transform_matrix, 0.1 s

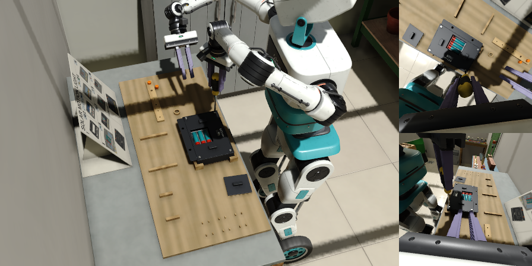R 427 -177 1048, -6 76 -64, 100 8 0, 20. L 337 -80 1070, 0 0 -100, 68 -73 0, 33. Base. Camera 665 1165 2312, -13 -63 -76, -98 20 0
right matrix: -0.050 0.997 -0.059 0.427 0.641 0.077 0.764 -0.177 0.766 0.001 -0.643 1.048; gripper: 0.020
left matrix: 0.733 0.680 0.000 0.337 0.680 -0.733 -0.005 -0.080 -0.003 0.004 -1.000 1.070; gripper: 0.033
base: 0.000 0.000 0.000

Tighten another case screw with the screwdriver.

right matrix: -0.050 0.997 -0.059 0.427 0.641 0.077 0.763 -0.178 0.766 0.001 -0.643 1.048
left matrix: 0.440 0.898 0.002 0.337 0.898 -0.440 -0.004 -0.080 -0.002 0.003 -1.000 1.070; gripper: 0.000
